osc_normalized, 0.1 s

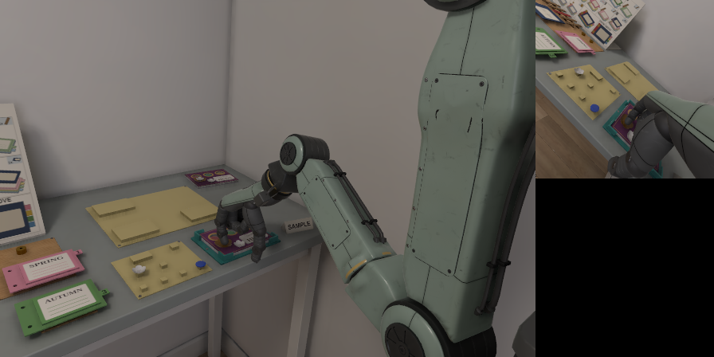R 459 -3 29, -1 0 -100, 97 24 -1, 47, tips 19 11 149, 19 101 149, 8 52 89, -13 48 79. Base. Camera -110 393 461, 72 -58 -37, -60 -80 8

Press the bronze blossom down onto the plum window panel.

[0.009, 0.030, 0.010, -0.011, -0.009, -0.011, 0.18, 0.003, -0.001, -0.006, 0.001, -0.013, -0.019, 0.000, 0.000, 0.000, 0.000, 0.000, 0.000, 0.000, 0.000, 0.000]
